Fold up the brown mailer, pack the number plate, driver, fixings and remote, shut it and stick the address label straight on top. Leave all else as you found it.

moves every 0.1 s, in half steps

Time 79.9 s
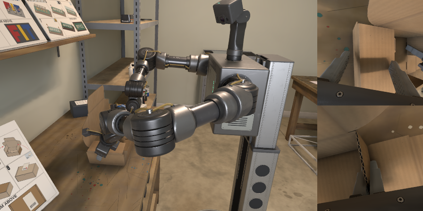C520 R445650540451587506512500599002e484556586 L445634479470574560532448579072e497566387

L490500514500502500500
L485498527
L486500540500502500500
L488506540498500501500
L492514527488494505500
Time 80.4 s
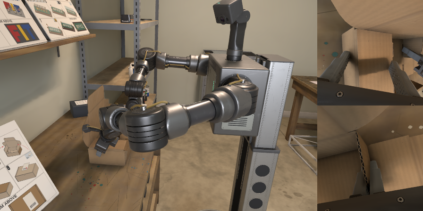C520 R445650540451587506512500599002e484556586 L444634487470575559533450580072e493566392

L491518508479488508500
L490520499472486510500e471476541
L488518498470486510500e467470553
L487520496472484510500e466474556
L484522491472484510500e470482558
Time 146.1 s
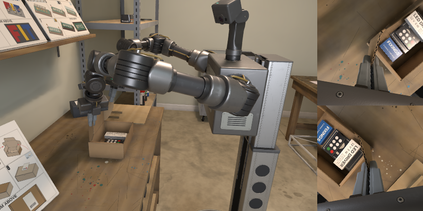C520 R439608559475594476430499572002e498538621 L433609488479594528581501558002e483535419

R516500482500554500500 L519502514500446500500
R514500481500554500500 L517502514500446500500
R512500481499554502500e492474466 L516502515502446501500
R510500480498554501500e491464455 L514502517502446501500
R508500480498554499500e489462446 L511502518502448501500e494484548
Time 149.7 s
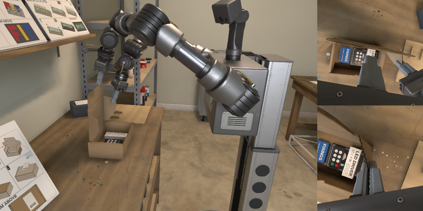C520 R442609556467593484454499589002e500520611 L434573521471593521512482598000e493507454

R491500514500462500500 L464498591512508495500
R490500514502462501500 L465512588514506496500
R490500512502466501500 L469532580514506496500
R494500506500480500500 L477542556509506497500
R498500501500492500500 L489542530507504498500
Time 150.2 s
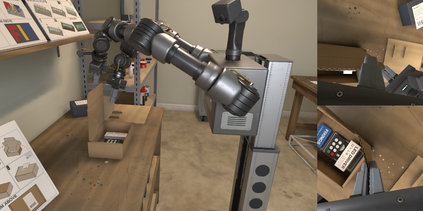C520 R440608559473594477432499573002e502521616 L426579540477592532517472594000e490517474

L503526511
L513508498
L526502491
L537504488
L541508488500502500500
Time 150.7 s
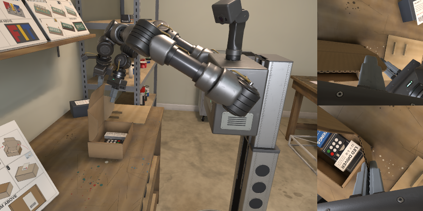C520 R440609559473593477432498573002e502522616 L431582540477591533517470594000e488518468

L541512490
L544524493
L545536497e494504473
L539546497499500502500
L528554498501500504500
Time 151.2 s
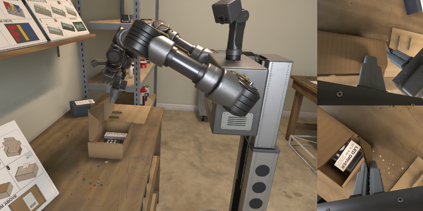C520 R440609559472593476431498573002e502522616 L442589538474591533518470594000e486518460

L515560498500500506500
L502560499500500506500
L494556500500500506500
L487546500500500506500
L481540500500500506500
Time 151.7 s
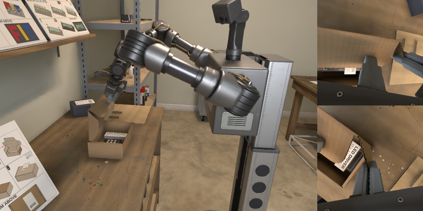C520 R440609559473593477432498573002e502522616 L441601538468588534520471594000e482525457

L479536502498500506500
L477532501499500504500
L479524502499500502500
L485514500
L494508500
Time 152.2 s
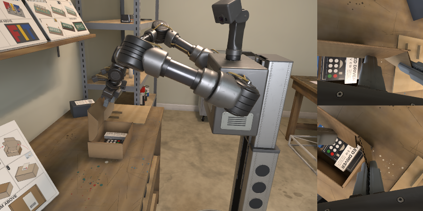C520 R440609559473594477432498573002e501522615 L437606539465587535521471593000e481529459

hold
hold
L513490498499500498500
L528474496500500494500
L530458497499500489500
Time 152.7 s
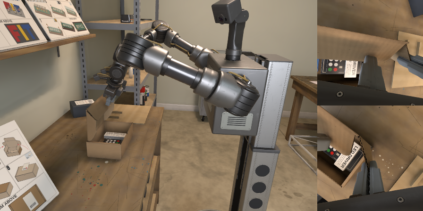C520 R440609559473594477432498573002e501521615 L441603538468588534520471594000e482528458

L523446499499500489500
L511440499499500489500e519458506
R501500498498500499520 L499436496497498489540
L489446476492490485540
R500500500 L481460454488482484540
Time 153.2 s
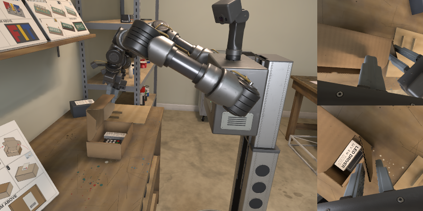C520 R440609559473594477432499574022e501522616 L442590536476592531514472595000e486518459

L472482435488478486540
R505500504 L468496425486476490540
R531500522500508500500 L469502424486476491539
R552498543500514500478e534484546 L469502424486476491500
R518488551 L470502428488476492500
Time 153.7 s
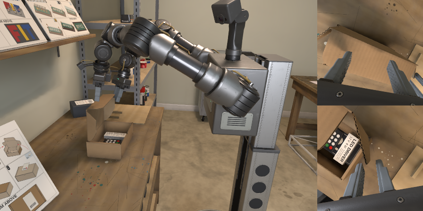C520 R447608565472594478437499577022e505520621 L433588515482597514489484598065e487516459

R469478545500504500500 L472502429488476492500
R462484528 L468508425488476490500
R479496502502498501500 L467516425489478488500
R480498464502492501500 L475542444491488481500
R472494441500486500500 L487566467493496475500
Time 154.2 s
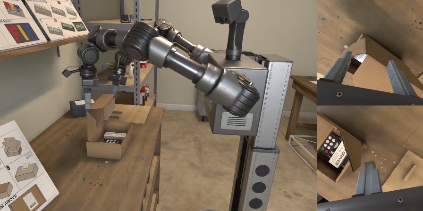C520 R439605565473594478434499575000e505520620 L426594499494600503472495596065e486520463

R477496453 L492570485496500478500
R489500482 L495552494498500485500
L500528500
hold
L504498501
